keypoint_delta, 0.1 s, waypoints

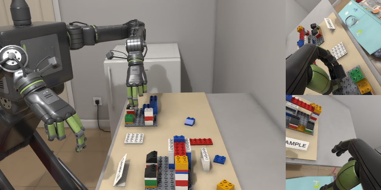R -208 338 579, 1 100 0, 87 0 -49, 84, tips 14 -3 124, 23 96 126, 6 96 126, -10 40 66, -22 39 59. L -52 402 960, 4 100 -1, 4 0 100, 26, tips 16 -26 124, 23 -66 126, 6 -66 125, -10 -43 56, -22 -41 51. Base. Camera 1312, -2 36 93, 100 5 0

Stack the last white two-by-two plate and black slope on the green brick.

R500501499498501502507499500t500500500i500500500m500500500r500500500l501500500 L481530504497500485497500514t502473491i498514496m499513495r500500500l500500500 B500500499
